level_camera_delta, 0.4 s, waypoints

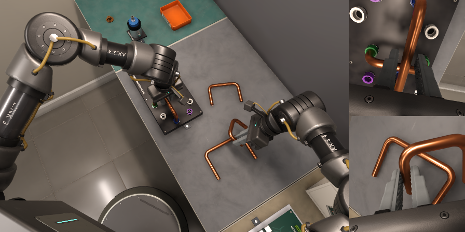R 204 795 196, -50 86 -12, 34 32 88, 13. L -42 800 352, 0 100 0, -86 0 -50, 24. Base. Camera 1745, -2 94 34, 100 2 0

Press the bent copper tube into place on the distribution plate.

R414477521520466544487 L505431481504511484506 B500500500
